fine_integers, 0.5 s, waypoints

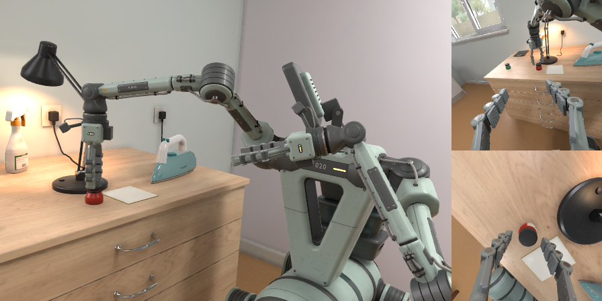R 503 -516 872, 0 0 -100, -75 -66 0, 64. L 425 -72 1014, 34 -89 -30, -93 -37 1, 82. Camera 1156 415 1197, -79 -58 -19, -60 80 8
50268,-51629,87228,28579,-13023,39,6424,42485,-7233,101360,17427,-11760,12648,8198

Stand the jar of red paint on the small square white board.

50268,-51628,86028,28563,-12978,75,5220,42545,-7184,101412,17397,-11808,12656,8200
